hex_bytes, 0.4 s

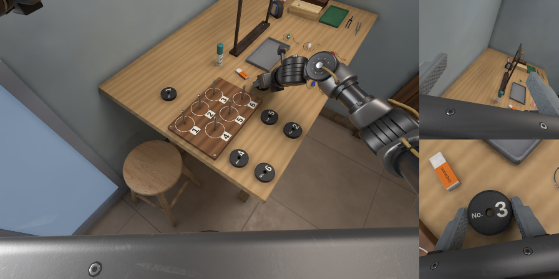R 209 589 612, -18 78 61, 96 0 28, 60. L -261 148 450, 36 7 93, 93 -6 -36, 110. Camera 607, 0 86 51, 100 0 0

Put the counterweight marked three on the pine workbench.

7FB7FE8008008008004BA800800800800800800000
